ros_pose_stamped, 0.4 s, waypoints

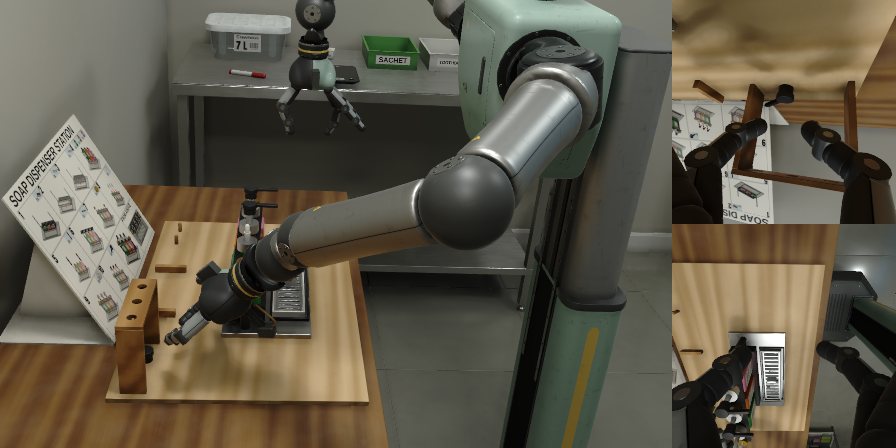R 400 -238 262, 0 0 -100, -100 -9 0, 59, tips 0 -39 145, 23 102 129, 0 37 147, -23 103 129. L 604 234 86, 66 -25 -71, 30 95 -6, 30, tips 0 25 145, 23 -102 129, 0 -23 146, -23 -103 129. Base. Camera 453 1257 764, -7 -90 -43, -100 5 6
right_pose: {position: {x: 0.3999, y: -0.2378, z: 0.2623}, orientation: {x: -0.739, y: 0.674, z: -0.002, w: 0.000}}
right_gripper: {position: 0.0587}
right_thumb: {thumb_x: 0.0000, thumb_y: -0.0391, thumb_z: 0.1446}
right_index: {index_x: 0.0230, index_y: 0.1023, index_z: 0.1292}
right_middle: {middle_x: 0.0000, middle_y: 0.0374, middle_z: 0.1465}
right_ring: {ring_x: -0.0230, ring_y: 0.1025, ring_z: 0.1292}
left_pose: {position: {x: 0.6035, y: 0.2343, z: 0.0863}, orientation: {x: 0.128, y: 0.915, z: -0.084, w: 0.375}}
left_gripper: {position: 0.0301}
left_thumb: {thumb_x: 0.0000, thumb_y: 0.0249, thumb_z: 0.1447}
left_index: {index_x: 0.0230, index_y: -0.1023, index_z: 0.1292}
left_middle: {middle_x: 0.0000, middle_y: -0.0229, middle_z: 0.1463}
left_ring: {ring_x: -0.0230, ring_y: -0.1029, ring_z: 0.1290}
base: {forward: 0.0000, left: 0.0000, turn_left: 0.000}

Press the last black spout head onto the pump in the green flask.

right_pose: {position: {x: 0.4004, y: -0.2380, z: 0.2621}, orientation: {x: -0.739, y: 0.674, z: -0.002, w: 0.001}}
right_gripper: {position: 0.0594}
right_thumb: {thumb_x: 0.0000, thumb_y: -0.0395, thumb_z: 0.1447}
right_index: {index_x: 0.0230, index_y: 0.1017, index_z: 0.1300}
right_middle: {middle_x: 0.0000, middle_y: 0.0377, middle_z: 0.1466}
right_ring: {ring_x: -0.0230, ring_y: 0.1028, ring_z: 0.1294}
left_pose: {position: {x: 0.6551, y: 0.2156, z: 0.0314}, orientation: {x: 0.128, y: 0.915, z: -0.084, w: 0.374}}
left_gripper: {position: 0.0302}
left_thumb: {thumb_x: 0.0000, thumb_y: 0.0238, thumb_z: 0.1447}
left_index: {index_x: 0.0230, index_y: -0.1025, index_z: 0.1290}
left_middle: {middle_x: 0.0000, middle_y: -0.0219, middle_z: 0.1463}
left_ring: {ring_x: -0.0230, ring_y: -0.1030, ring_z: 0.1292}
base: {forward: 0.0001, left: -0.0001, turn_left: 0.000}
